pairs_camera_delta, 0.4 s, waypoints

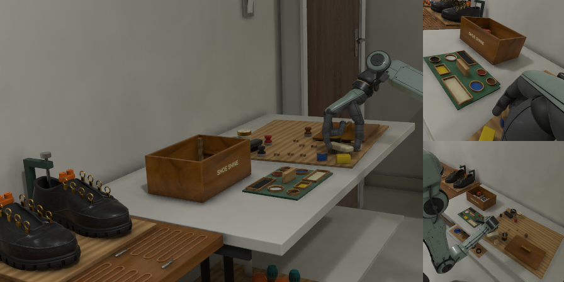R 382 7 1618, 4 99 -11, -100 4 6, 38, tips 19 17 149, 19 96 150, 8 53 89, -13 49 79. Base. Camera 481, -5 -97 -24

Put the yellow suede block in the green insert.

position x=+1 y=+17 z=+4 rotation rx=+0.1 ry=+0.0 rz=+0.0 grip=-8 thumb thumb_x=+1 thumb_y=+9 thumb_z=-1 index index_x=+1 index_y=-10 index_z=-1 middle middle_x=+0 middle_y=-1 middle_z=-1 ring ring_x=+0 ring_y=+0 ring_z=+0
